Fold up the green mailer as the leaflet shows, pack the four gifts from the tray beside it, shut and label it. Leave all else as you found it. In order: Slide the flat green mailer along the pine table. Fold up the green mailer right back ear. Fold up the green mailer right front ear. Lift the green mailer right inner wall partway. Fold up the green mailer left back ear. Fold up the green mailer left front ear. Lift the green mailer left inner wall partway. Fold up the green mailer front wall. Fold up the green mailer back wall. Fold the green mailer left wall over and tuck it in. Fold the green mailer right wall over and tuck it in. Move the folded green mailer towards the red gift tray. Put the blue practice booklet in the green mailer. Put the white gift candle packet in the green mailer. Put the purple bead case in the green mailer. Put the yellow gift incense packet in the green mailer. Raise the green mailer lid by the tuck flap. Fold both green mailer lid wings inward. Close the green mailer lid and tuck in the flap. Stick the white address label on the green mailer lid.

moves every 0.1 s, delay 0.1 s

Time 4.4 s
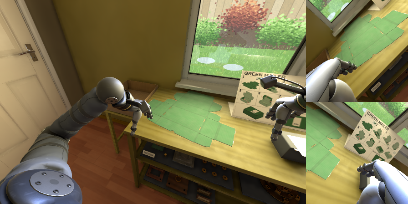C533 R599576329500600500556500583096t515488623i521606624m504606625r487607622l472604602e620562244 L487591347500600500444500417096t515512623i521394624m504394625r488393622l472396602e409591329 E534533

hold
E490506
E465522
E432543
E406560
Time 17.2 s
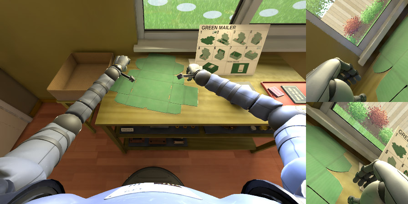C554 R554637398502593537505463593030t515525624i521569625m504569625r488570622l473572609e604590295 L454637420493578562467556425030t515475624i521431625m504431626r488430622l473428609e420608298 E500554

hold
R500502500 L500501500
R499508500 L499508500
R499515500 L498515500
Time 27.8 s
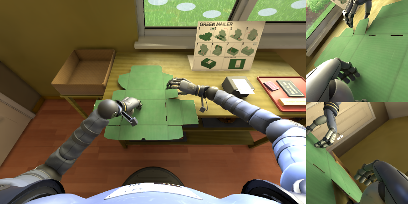C554 R524638371435564540431428502051t515513624i521579625m504579625r488580622l473582609e606597289 L474647336500600505446504416051t514486624i521420626m504420626r488420622l472418609e407626262 E500554

R479481498499498497500 L498511500495500501500t502498500
R475486499499498497500t501503500 L498511499t501497500
R471494501499497497500 Li500501501m500500501
R470502504499497497500 Lt502497500
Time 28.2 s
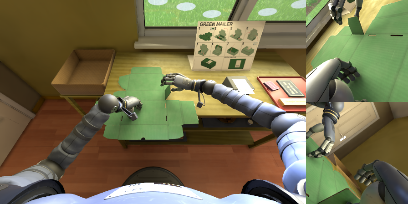C554 R514631370436567537428431501052t515512624i521579625m504579625r488580622l473582609e604593293 L474647336500600500445500416052t515487624i521420625m504421625r488420622l472418609e407626264 E500554

R472510506499498498500t501504500 Lt502497500
R475515506499498498500
R480517504499499498500 Lt502496500
R485518502500499498500t500502501 Li500501500
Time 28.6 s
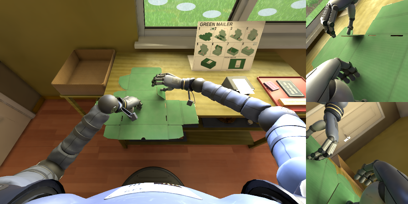C554 R503635371437570534425434499049t516515624i521579625m504579625r488580622l473582609e596595299 L474647336500600500445500416051t515487624i521420626m504421625r488420622l472418609e407626264 E500554

R490518501500499498500 Lm499500501
R493515502 Li500502500
R496509502
R498506501t501496500
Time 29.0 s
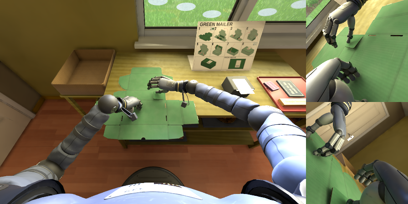C554 R499641372439571533424435499044t514520625i521579625m504579625r488580622l473582609e592597300 L474647337500600501445500416051t515486624i521420626m504420625r488420622l472418609e407626264 E500554

R502500501t502494500
R506493501499500501500t502493500
R512486501500501502500t502493500 Lt503495500i501503500
R517483502501502503500t501495500 Lm499500500
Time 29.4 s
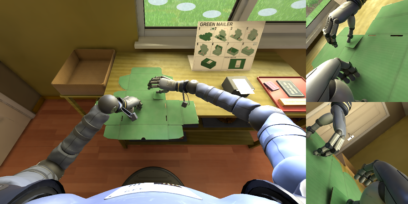C554 R501638371438571533424435499049t515516625i521579625m504579625r488580622l473582609e595595299 L474647336500600500445500416051t515486624i521420626m504421625r488420622l472418609e407626264 E500554

R519485502500502503500
R520490501500501502500
R518493501500501502500t499500500
R513496501t499502500 L499511499
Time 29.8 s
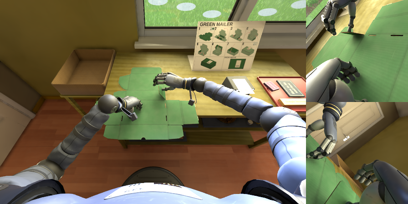C554 R508632372437569535426432500052t516512625i521579625m504579625r488580622l473582609e600593296 L474647336500600500445500416051t515486624i522420625m504421625r488420622l472418609e407626264 E500554

R507499501 Li500504500
R502500502500501500500 Lt502494500m500499501
hold
R499501501500500500500t500501500 Li499504500
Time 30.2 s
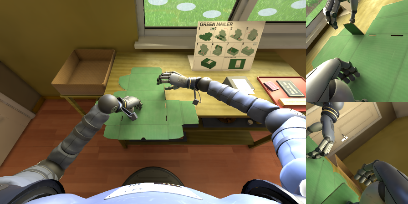C554 R512631372436568536427431501051t515513625i521579625m504579625r488580622l473582609e603593295 L474647337500600500445500416051t515486624i522420625m503421625r488420622l472418609e407626264 E500554

hold
Lm501499501
hold
R499502501 Li499505500
Lt502493500
hold
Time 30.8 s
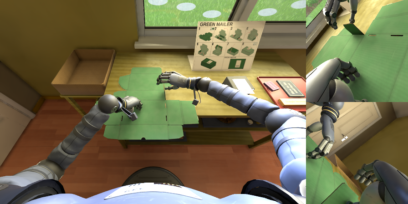C554 R512631371436568536427431501051t515514625i521579625m504579625r488580622l473582609e603593295 L474647337500600500445500416051t515487624i521420626m504421625r488420622l472418609e407626264 E500554

hold
R509502496500501502500
R518502489501502503500 Li499505499
R526502481501503504500 Lm500498500
